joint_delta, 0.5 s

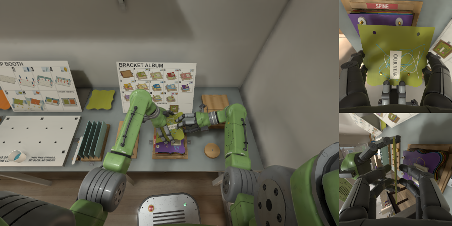R joints 18 -28 76 36 106 -123 121, 452 -86 137, 8 90 -42, -4 -42 -91, 15, tips 19 -16 146, 18 15 146, -18 16 146, -18 -15 146. L joints -18 -22 78 43 61 -112 -128, 458 -38 113, -3 -43 -90, 100 -9 1, 126, tips 18 74 146, 18 -74 146, -18 -74 146, -18 73 146. Torso joints 762. Base. Head -5 57. Camera 103 -7 796, 54 -5 -84, -9 -100 0

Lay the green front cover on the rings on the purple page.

R542511535475530421533505t500498500i500503500m500503500r500497500 L500500500500500500500490t500494502i500516505m500518505r500477505 B500500500
